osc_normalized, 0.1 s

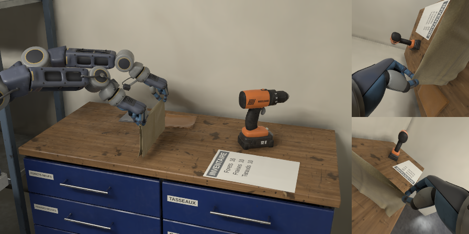R 766 376 1178, 8 27 -96, 99 6 11, 0, tips 14 33 103, 14 46 104, 6 38 53, -8 36 47. L 755 626 1178, 12 35 -93, -99 -5 -15, 0, tips 13 -32 103, 14 -46 104, 6 -37 56, -8 -35 50. Camera 1283 -813 1726, -29 88 -38, 95 31 0

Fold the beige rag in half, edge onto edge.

[0.001, -0.001, 0.000, 0.000, 0.000, 0.000, 1.00, 0.000, 0.000, 0.000, 0.000, 0.000, 0.000, 0.000, 0.000, 0.000, 0.000, 0.000, 0.000, 0.003, 0.003, 0.000, 0.000, 0.000, 0.000, 0.99, 0.000, 0.000, 0.000, 0.000, 0.000, 0.000, 0.000, 0.000, 0.000, 0.000, 0.000, 0.000]
